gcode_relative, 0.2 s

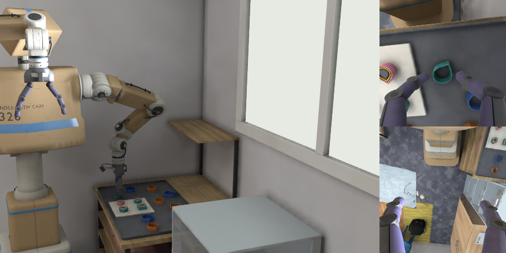R 283 25 513, 0 0 -100, 0 100 0, 126, tips 0 -74 146, 0 74 147. L -118 402 32, 0 0 -100, -99 14 0, 45, tips 0 31 146, 0 -31 147. Base. Camera 1780 -155 781, -88 43 -21, 43 90 1

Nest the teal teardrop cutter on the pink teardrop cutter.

T2 G91 G1 X-0.4 Y-0.3 Z-7.8 A0.0 B0.0 C0.0 S36.3
T2 M100 (thumb) 0.0 -4.5 0.1
T2 M100 (index) 0.0 4.1 0.1
